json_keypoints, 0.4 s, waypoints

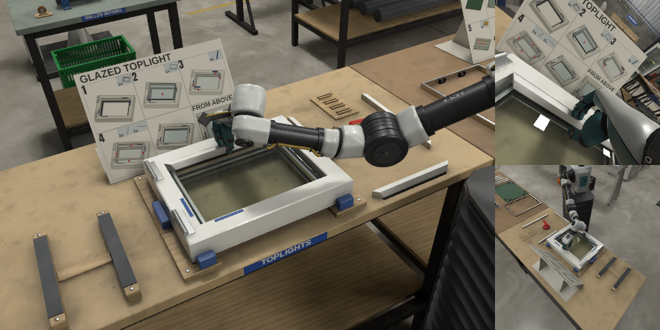R 636 -429 971, 5 -8 -100, 34 -93 9, 20, tips 15 28 124, 23 62 124, 6 63 123, -10 40 66, -21 39 59. Base. Camera 653 597 1697, -5 -79 -61, -99 11 -6
{"arm": {"points": [629.2, -419.8, 1090.5, 628.7, -410.7, 969.2, 642.4, -447.8, 972.8], "thumb": [14.6, 27.5, 124.5], "index": [23.1, 61.9, 123.7], "middle": [6.3, 62.5, 123.3], "ring": [-9.7, 40.3, 65.8], "little": [-21.5, 39.3, 59.5]}, "base": [0.0, 0.0, 0.000]}

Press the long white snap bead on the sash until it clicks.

{"arm": {"points": [629.3, -420.6, 1083.4, 624.0, -404.9, 962.0, 641.3, -450.9, 965.3], "thumb": [14.8, 27.9, 124.5], "index": [24.1, 71.8, 127.3], "middle": [6.4, 72.0, 127.7], "ring": [-9.7, 39.8, 65.3], "little": [-21.3, 39.3, 59.4]}}
